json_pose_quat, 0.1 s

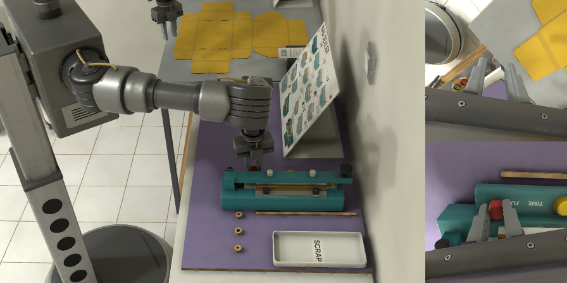R 452 -358 879, 0 0 -100, 96 -28 1, 21. L 509 342 985, 0 0 -100, 99 11 0, 28. Base. Camera -142 -1332 1973, 33 69 -65, 88 -47 -6
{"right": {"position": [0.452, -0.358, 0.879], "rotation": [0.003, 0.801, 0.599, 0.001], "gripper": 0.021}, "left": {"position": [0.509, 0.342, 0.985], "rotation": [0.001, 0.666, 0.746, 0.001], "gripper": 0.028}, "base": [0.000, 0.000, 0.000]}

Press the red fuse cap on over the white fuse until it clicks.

{"right": {"position": [0.451, -0.359, 0.869], "rotation": [0.001, 0.801, 0.599, 0.000], "gripper": 0.000}, "left": {"position": [0.510, 0.341, 0.985], "rotation": [0.000, 0.666, 0.746, 0.001]}}
